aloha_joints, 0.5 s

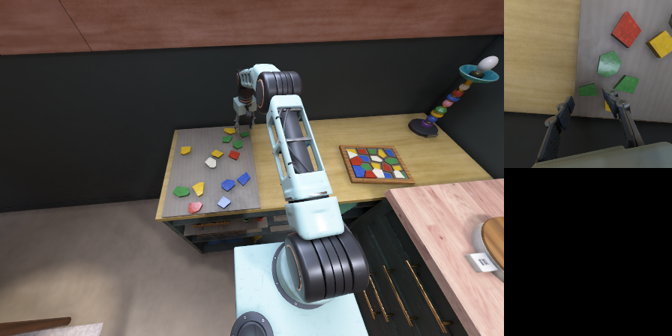R joints -4 66 7 51 -5 57 -13, 721 95 895, 9 4 -99, -37 93 1, 66. Torso joints 414. Base. Head -6 54. Camera -8 128 1541, 58 -6 -81, -10 -100 0
[-0.075, 1.160, 0.114, 0.888, -0.085, 0.999, -0.222, 0.48, 0.414, 0.000, 0.000, 0.000, -0.099, 0.949]

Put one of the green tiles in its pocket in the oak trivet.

[-0.073, 1.167, 0.115, 0.888, -0.084, 0.990, -0.224, 0.48, 0.414, 0.000, 0.000, 0.000, -0.101, 0.946]
